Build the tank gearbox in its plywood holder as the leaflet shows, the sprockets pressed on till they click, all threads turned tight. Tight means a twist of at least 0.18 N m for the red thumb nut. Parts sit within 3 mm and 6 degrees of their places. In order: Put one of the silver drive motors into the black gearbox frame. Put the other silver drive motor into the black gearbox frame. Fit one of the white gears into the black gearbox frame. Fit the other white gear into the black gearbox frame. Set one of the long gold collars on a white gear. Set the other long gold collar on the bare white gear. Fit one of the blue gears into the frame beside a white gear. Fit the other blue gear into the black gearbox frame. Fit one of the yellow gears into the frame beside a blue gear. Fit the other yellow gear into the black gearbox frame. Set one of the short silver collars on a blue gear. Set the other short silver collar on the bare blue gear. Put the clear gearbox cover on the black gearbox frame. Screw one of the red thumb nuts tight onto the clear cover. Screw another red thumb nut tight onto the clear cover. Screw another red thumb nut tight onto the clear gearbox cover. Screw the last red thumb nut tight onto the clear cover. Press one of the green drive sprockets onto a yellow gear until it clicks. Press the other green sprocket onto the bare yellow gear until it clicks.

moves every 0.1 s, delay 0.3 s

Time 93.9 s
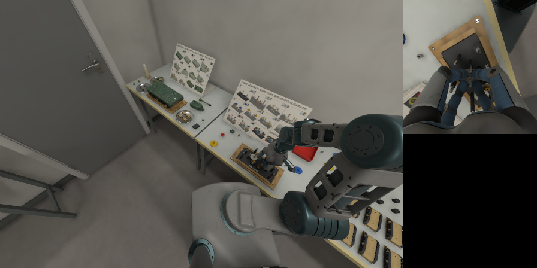C555 R589672323500600500409500541019t500482658i519500658m500519658r482500658e584550280

R500500500i504500500
hold
Ri501500500
hold
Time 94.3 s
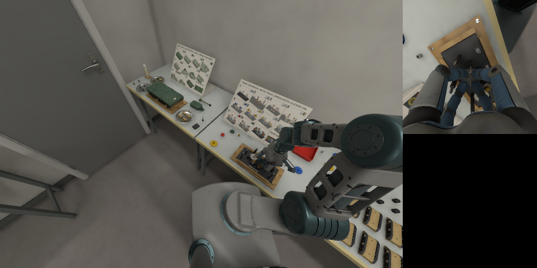C555 R589673323500600500409500541025t500478657i522500657m500522657r478500657e584550280

Rt500501500
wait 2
R500493500
R500486500
R500478500
R500474500
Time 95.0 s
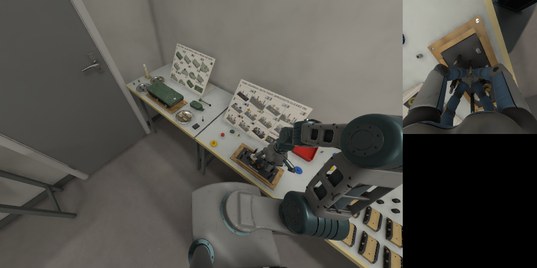C555 R589672323500600500409500541027t500477657i523500657m500523657r477500658e584550280

R500473500
R500477500499500500500
R500487500
R500496501
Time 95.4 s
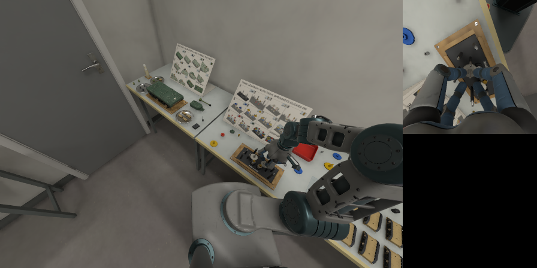C555 R589661323500600501409500541027t500477657i523500657m500523657r477500658e582547270

hold
R500500500
hold
Rt500496502i505500502m500503502r495500502
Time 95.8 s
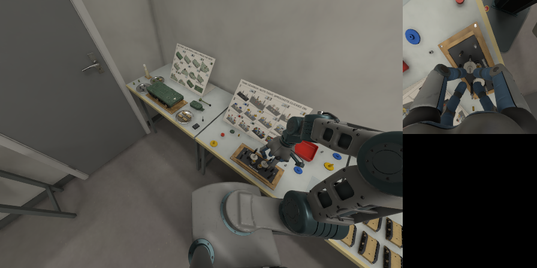C555 R589658323500600500409500541027t500477657i523500657m500523657r477500658e582547268

Rt500479506i526500506m500520506r478500505
Rt500454506i556500504m500545506r433500501
Rt500443500i579500490m500561500r411500484
Rt500450494i575500478m500553495r430500482
Ri544500482
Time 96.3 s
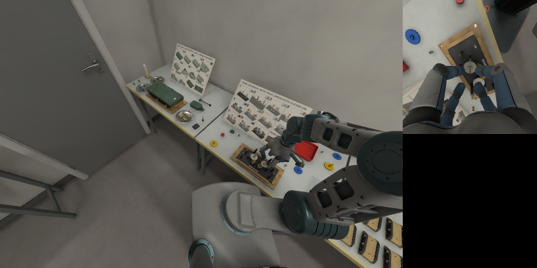C555 R589658323500600500409500541065t500456664i546500663m500540663r455500663e582547268

Ri521500488r485500490
Ri511500492r488500490
Ri509500493r490500492
R500495500t500512500i507500494m500489500
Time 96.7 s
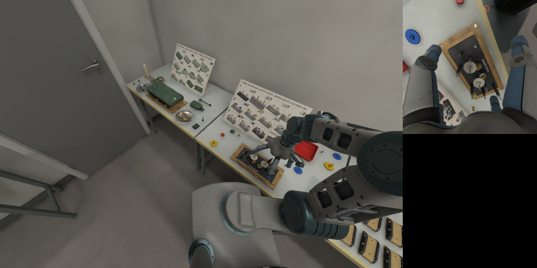C555 R589658323500600500409500541160t500408658i613500646m500590659r387500647e582547268

R500486501
R502485510500507500500t500511499m500490499
R506492524500518500500t500510499m500491499
R502503538500529500500t500511500m500490499
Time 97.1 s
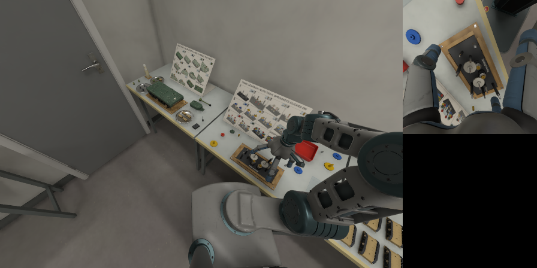C555 R589656324500600500409500541150t500416658i624500639m500585659r376500638e582546267

R489511546500536500500t500512500m500489500
R477516548500539500500t500512500m500489500
R472517549500540499500t500512500m500488500e494512549
R471517548501541499500t500512500m500489500e491515547
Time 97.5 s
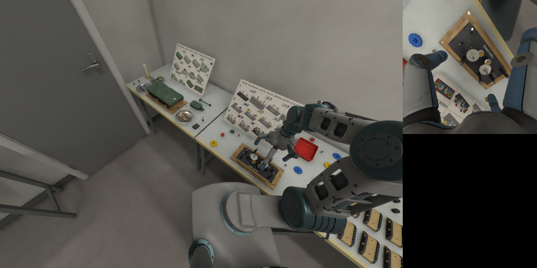C555 R588655337500600500430500571126t500429658i624500638m500574658r376500638e583548279

R471516546501541500500t500512500m500489500e490516545
R470516547501540500500t500512500m500488500
R470518548501540500500t500509500m500488500
R473519543502536500500t500494500m500488500
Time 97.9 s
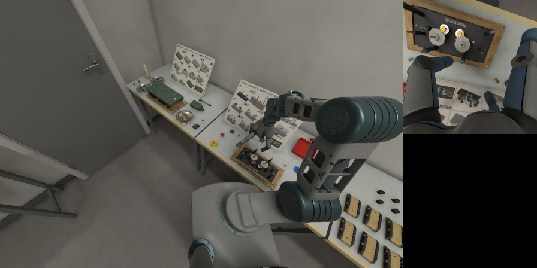C555 R577663357501600499482501598100t500442657i624500638m500561658r376500638e579554300

R479515535502526500500t500490500m500488500
R486514523501516501500m500488500
R493514513m500487500
R498510505501501500500m500487500
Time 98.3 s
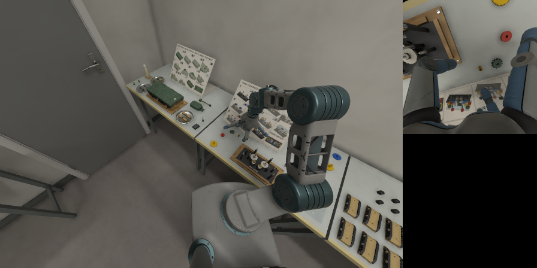C555 R565670375501600499531501595085t500443658i624500638m500547658r376500638e573561318

R500504500m500487500
Rm500487500
R500500500m500487500
Rt500504500i499500500m500497499
